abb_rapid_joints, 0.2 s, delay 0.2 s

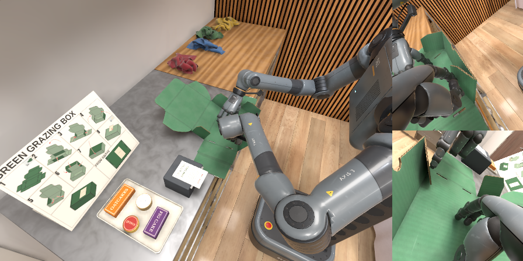R joints 18 19 -24 97 50 -75 -44, 532 -71 817, 2 1 -100, 26 97 2, 89, tips 16 -7 124, 28 97 125, 6 99 123, -17 99 121. L joints 37 61 -58 118 79 -55 -34, 453 108 854, 0 9 -100, -3 100 9, 0, tips 35 -77 94, 30 -111 120, 6 -40 65, -13 -37 59. Torso joints 692. Base. Camera 356 658 1555, 30 -59 -75, -89 -45 -1
T_ROB_R: MoveAbsJ [17.5,18.8,-24.2,96.8,50.5,-75.2,-44.2], vmax, fine, tool0;
T_ROB_R: g_MoveTo 88.7;
T_ROB_R: Set_thumb [16.0,-6.9,123.5];
T_ROB_R: Set_index [28.2,97.3,125.0];
T_ROB_R: Set_middle [5.6,99.1,123.5];
T_ROB_R: Set_ring [-17.3,99.4,120.8];
T_ROB_L: MoveAbsJ [36.6,60.8,-57.6,117.9,79.5,-55.1,-33.7], vmax, fine, tool0;
T_ROB_L: g_MoveTo 0.0;
T_ROB_L: Set_thumb [35.3,-77.4,94.3];
T_ROB_L: Set_index [29.6,-110.6,119.9];
T_ROB_L: Set_middle [5.6,-40.4,64.8];
T_ROB_L: Set_ring [-13.0,-37.2,59.2];
Set_torso [692.4];
Set_base [0.0,0.0,0.0];

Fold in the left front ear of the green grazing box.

T_ROB_R: MoveAbsJ [17.5,18.7,-24.5,94.7,51.0,-74.7,-45.5], vmax, fine, tool0;
T_ROB_R: g_MoveTo 86.5;
T_ROB_R: Set_thumb [17.0,-3.8,124.5];
T_ROB_R: Set_index [28.1,97.5,125.0];
T_ROB_R: Set_middle [5.6,99.1,125.0];
T_ROB_R: Set_ring [-17.7,99.2,120.8];
T_ROB_L: MoveAbsJ [38.2,61.1,-56.4,118.9,81.7,-57.2,-33.7], vmax, fine, tool0;
T_ROB_L: Set_thumb [35.0,-77.3,94.9];
T_ROB_L: Set_index [29.6,-109.9,119.7];
T_ROB_L: Set_ring [-12.8,-37.2,59.1];
Set_torso [691.6];
